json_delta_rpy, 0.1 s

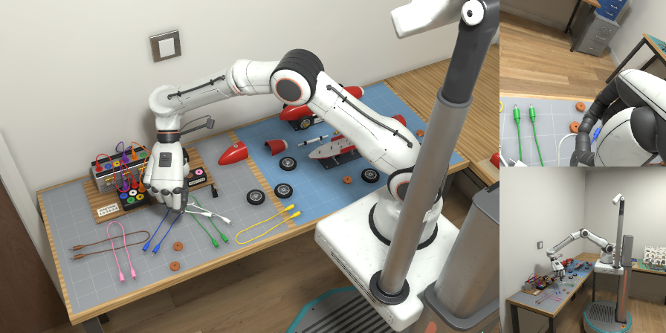R 479 416 98, -11 -6 -99, -77 64 4, 0, tips 25 58 154, 27 75 156, 10 64 89, -15 61 79, -31 59 72. Base. Camera -434 764 1269, 58 -36 -73, -54 -84 -1

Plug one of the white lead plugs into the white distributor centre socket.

{"arm": {"position": {"x": 3.3, "y": 10.0, "z": -13.9}, "rotation": {"roll": 0.4, "pitch": -0.4, "yaw": 1.4}}}
